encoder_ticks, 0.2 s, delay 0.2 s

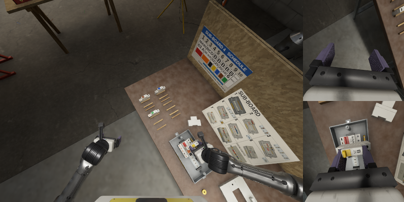R joints 0 66 -65 135 6 -56 49, 216 -252 161, 33 19 -93, 50 -87 0, 45. L joints -29 27 -16 134 5 -74 23, 264 234 174, 42 -6 -90, -13 -99 0, 94. Torso joints 648. Base. Head 0 69. Camera 216 0 891, 36 0 -93, 0 -100 0
2046,2803,1308,3580,2119,1408,2611,45,1718,2359,1870,3578,2110,1205,2308,94,648,0,0,2048,2048,2831

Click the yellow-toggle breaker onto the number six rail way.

1923,2859,1297,3604,1963,1453,2704,30,1718,2359,1870,3577,2110,1204,2308,94,648,0,0,2048,2049,2831
